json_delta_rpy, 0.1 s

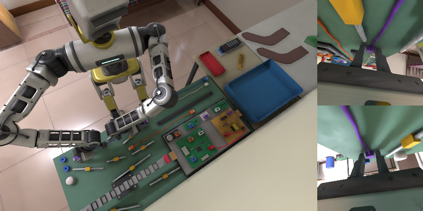R 382 -324 797, 10 -67 -73, 99 14 0, 27. L 328 50 797, -9 68 -73, -99 -14 -1, 28. Base. Camera 556 27 1631, -33 16 -93, 36 93 3

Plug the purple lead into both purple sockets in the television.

{"right": {"position": {"x": 0.0, "y": -0.2, "z": -0.3}, "grip": 0.00}, "left": {"position": {"x": 0.0, "y": 0.1, "z": 0.1}, "rotation": {"roll": -0.4, "pitch": -0.1, "yaw": 0.0}, "grip": 0.00}}
